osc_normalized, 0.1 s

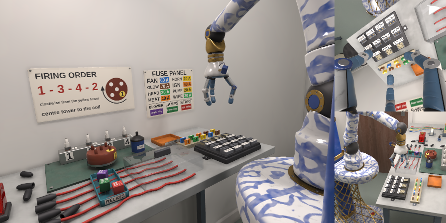R 461 46 207, -1 -1 -100, 65 76 -1, 74, tips 0 -51 147, 37 21 147, -37 21 147. Base. Camera -212 417 304, 96 -24 -17, -25 -97 -6

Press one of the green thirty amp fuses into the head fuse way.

[0.075, 0.046, -0.068, -0.001, 0.002, -0.099, 0.23, 0.000, 0.022, 0.000, -0.017, -0.010, 0.000, 0.024, -0.012, 0.000, 0.000, 0.000, 0.000]
